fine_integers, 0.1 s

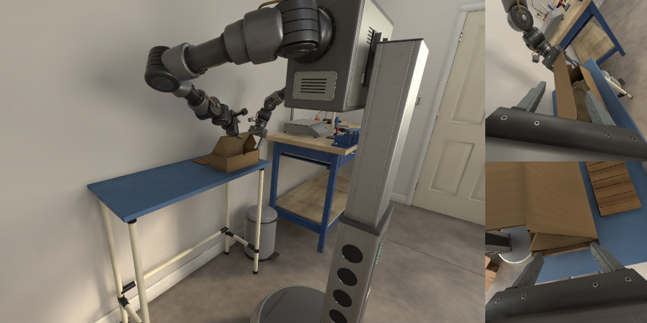R 603 -279 91, 1 51 -86, 100 -2 0, 90. L 513 -58 229, 26 -87 -43, -46 28 -84, 75. Base. Camera -235 777 431, 62 -72 -31, -75 -66 3
60332,-27904,9125,-19389,-19030,-5404,8989,51326,-5834,22871,8530,-24759,16577,7534,0,0,0

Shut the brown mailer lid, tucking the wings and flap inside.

60320,-27915,8344,-19487,-19060,-5303,9009,51927,-7623,23686,10109,-24753,14602,7534,5,0,1
